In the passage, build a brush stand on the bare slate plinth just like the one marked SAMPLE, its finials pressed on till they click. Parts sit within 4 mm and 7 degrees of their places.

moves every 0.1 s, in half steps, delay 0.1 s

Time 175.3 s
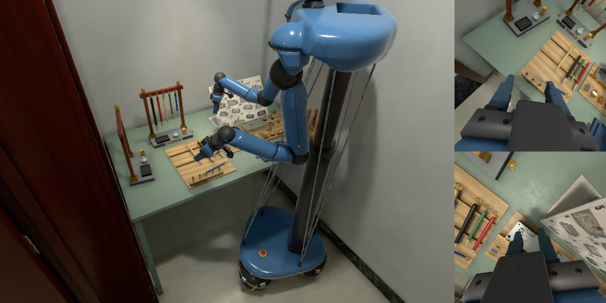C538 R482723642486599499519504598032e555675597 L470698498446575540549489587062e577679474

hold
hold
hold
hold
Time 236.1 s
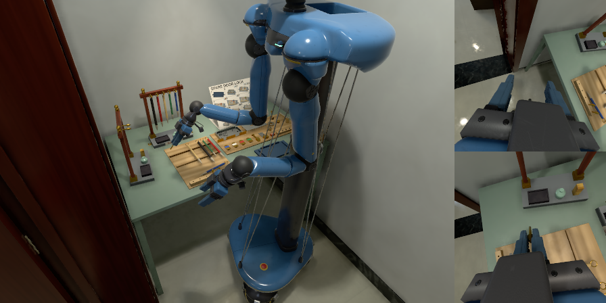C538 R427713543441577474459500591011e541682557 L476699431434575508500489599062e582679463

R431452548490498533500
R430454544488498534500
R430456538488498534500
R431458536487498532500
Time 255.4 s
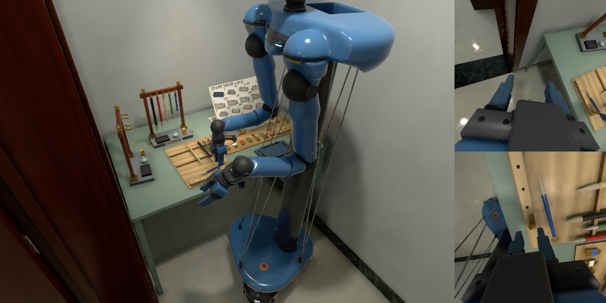C538 R490740531500600500451500587028e560678570 L476699431434575508500489599062e582679463

R500500500500500500508
R500502500
R498504500
R498506502
R500510502
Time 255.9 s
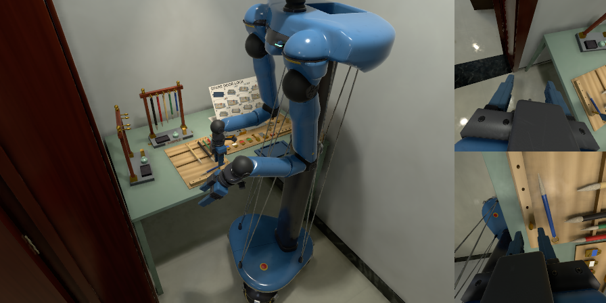C538 R490740531500600500451500587036e560678570 L476699431434575508500489599062e582679463

R502514500
R502520500
R500528500
R498532500
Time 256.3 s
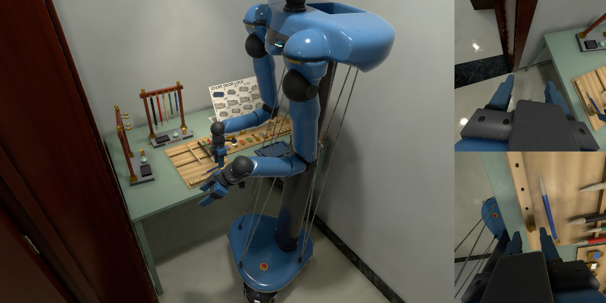C538 R490744532500600500451500587036e559678569 L476699431434575508500489599062e582679463

R498530500
R500524500
R500518500
hold
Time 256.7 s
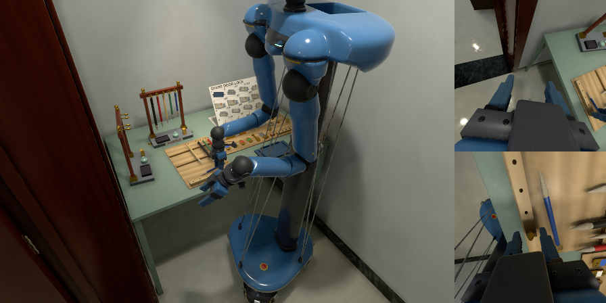C538 R490750532500600500451500587036e559678569 L476699431434575508500489599062e582679463

hold
hold
R500500500498500500464
hold
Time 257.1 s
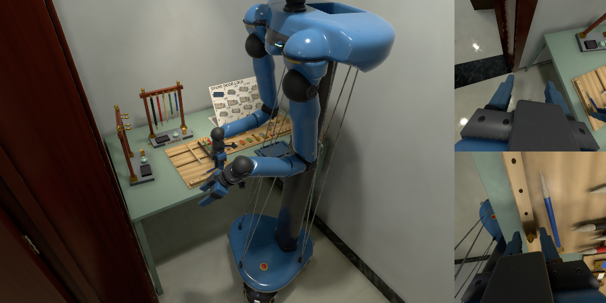C538 R490751532500600500451500587036e559678569 L476699431434575508500489599062e582679463

hold
hold
hold
hold
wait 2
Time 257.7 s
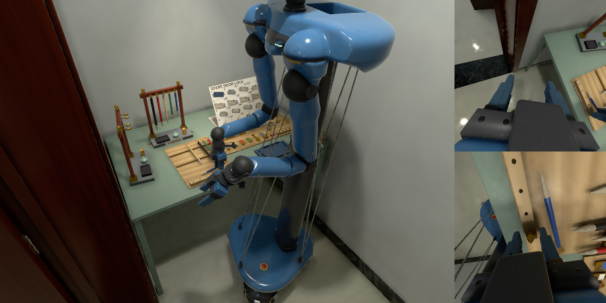C538 R490751532500600500451500587024e559678569 L476699431434575508500489599062e582679463

hold
hold
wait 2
R500496500
R500488500
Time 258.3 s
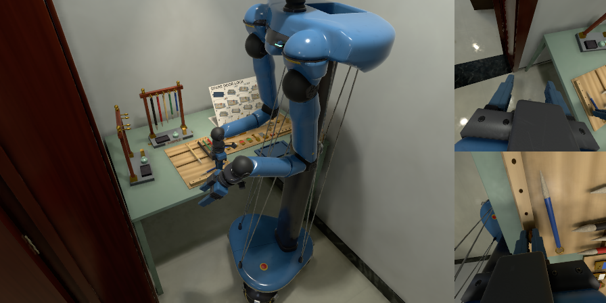C538 R490751532500600500451500587011e559678569 L476699431434575508500489599062e582679463

R502480500
R502476500
R500472502
R500468502
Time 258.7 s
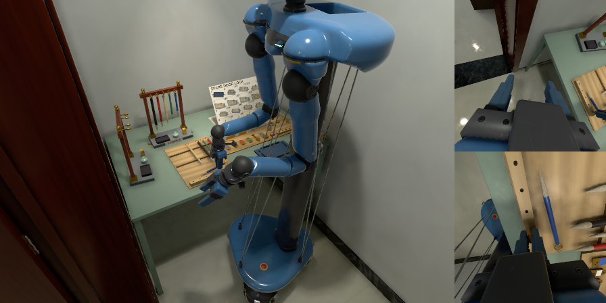C538 R490747532500600499451500587011e560678569 L476699431434575508500489599062e582679463

R478464498499500508500
R433464493494504521500
R403466493489506529500
R393466496490504533500
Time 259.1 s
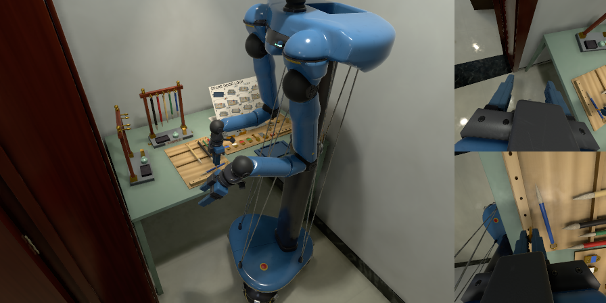C538 R480739531490599496453498588011e558679566 L477698431434575508500489599062e582679463

R393464500490504535500
R396460503488504536500
R398454509488504536500
R399450515488502536500
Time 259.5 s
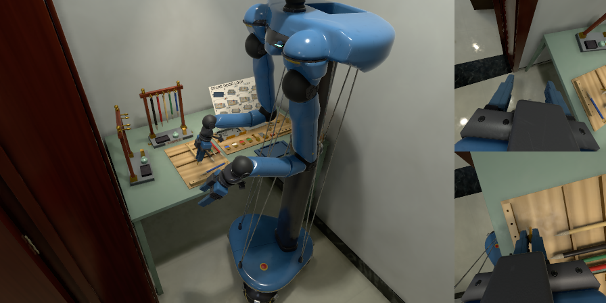C538 R460732531468594489456495589011e554680563 L476699431434575508500489599062e582679463

R402450521488502536500
R404448525488502536500
R409446530490500535500
R413444536488500536500
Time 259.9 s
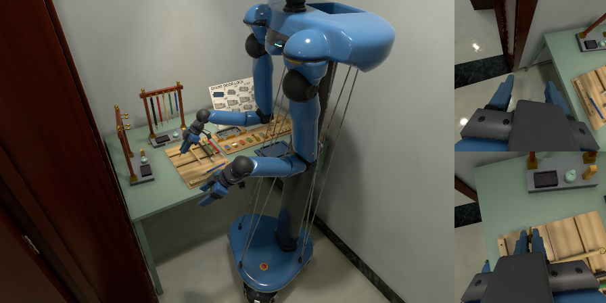C538 R435719536442579481459492591011e548681558 L476699431434575508500489599062e582679463

R420444539486498536500
R426444540486498534500
R432446542486498534500
R440448539485496532500
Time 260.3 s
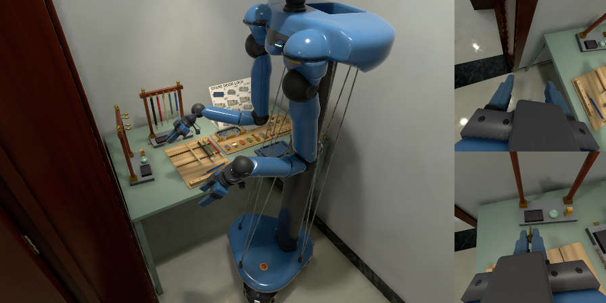C538 R418707545424559472460491591011e541682556 L476699431434575508500489599062e582679463

R446450536483496532500
R449450530483496532500
R450450524483498532500
R449446516481500532500
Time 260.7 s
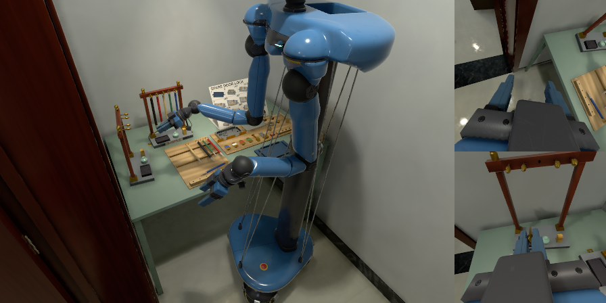C538 R406696552414535464459492591011e534682557 L476699431434575508500489599062e582679463

R445446508481502530500
R436446499481504530500
R426452486481504526500
R415464473482504518500
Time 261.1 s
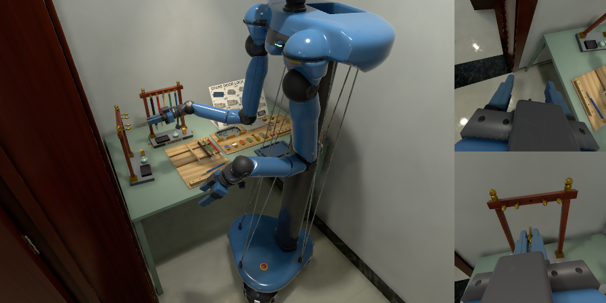C538 R392684553408508462462496592011e523681559 L476698431434575508500489599062e582679463

R422478470489504509500
R443490476
R468496485498500500500
hold
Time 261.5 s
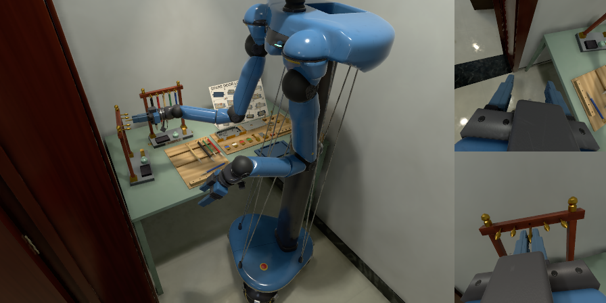C538 R377680548407500464464500593011e511678560 L476699431434575508500489599062e582679463

R502498498
hold
hold
hold
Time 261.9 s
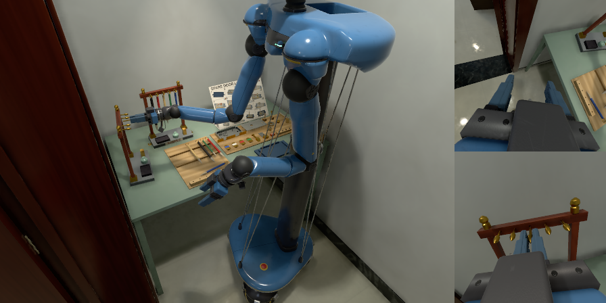C538 R377680547407500464464501593011e511678559 L477698431434575508500489599062e582679463

R494502497500500504509
R489502495
R489502495498500502500
R492500497
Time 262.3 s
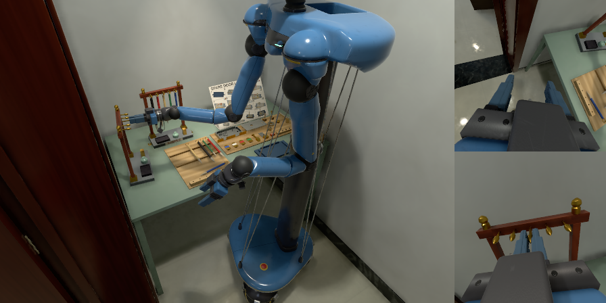C538 R375681547407498464464500593011e509678559 L476699431434575508500489599062e582679463

R487498495
R483498494502500500500
R481498492
R481500492502500498500
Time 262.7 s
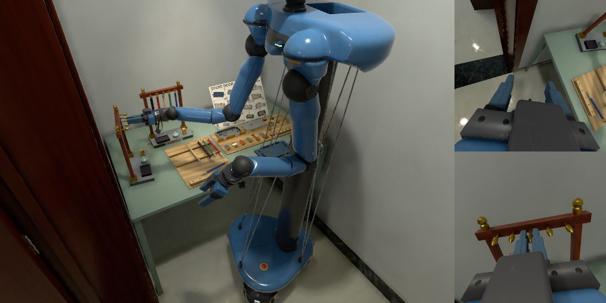C538 R372680546407498464464500593011e507677559 L476698431434575508500489599062e582679463

R479498492502500496500
R481498492501500494500
R483496494503500492500
R485498496
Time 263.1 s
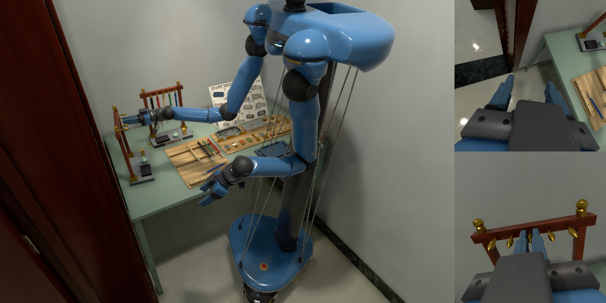C538 R367680544407502464464500593011e501675559 L476699431434575508500489599062e582679463

R492498497
R500500498
R506500503498500502500
R513500505498500504500
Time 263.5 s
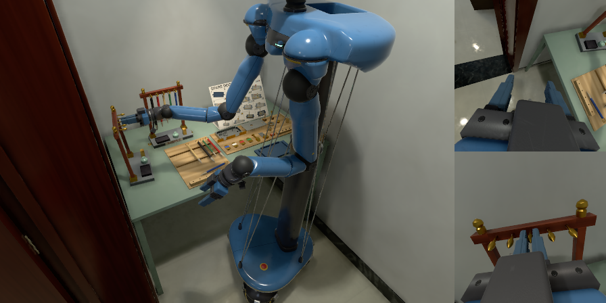C538 R367680543407503464464500593011e501675559 L476698431434575508500489599062e582679463

R515500506499500506500
R517502506497500506500
R515502504
R508500503498500504500
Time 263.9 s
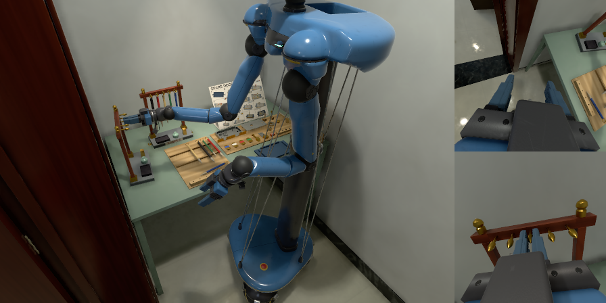C538 R370681545407499464464500593011e505676559 L476699431434575508500489599062e582679463

R504500502
hold
hold
hold
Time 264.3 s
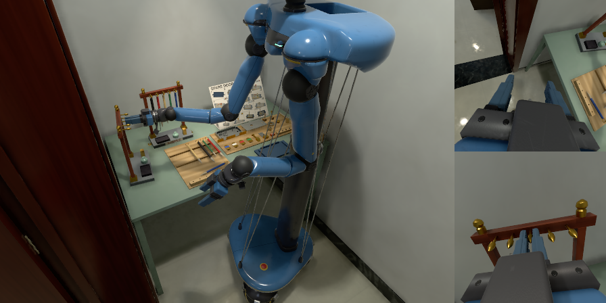C538 R371681545407497464464500593011e505676559 L476699431434575508500489599062e582679463

R500500500500500500515
hold
hold
hold
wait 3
